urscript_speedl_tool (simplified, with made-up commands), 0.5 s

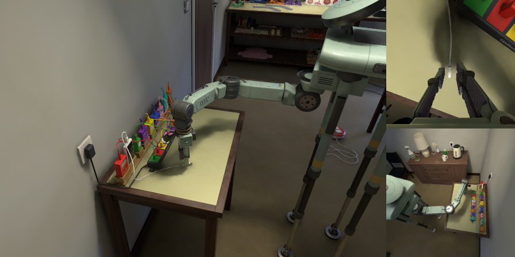R -34 827 929, 3 100 0, -25 1 97, 26. Base. Camera 872, 0 58 81, 100 0 0

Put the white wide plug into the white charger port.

speedl(in_tool([-0.005, 0.015, 0.028, 0.00, 0.00, -0.05]), a=5)
rq_move(202)
set_base([0.000, 0.000, 0.000])
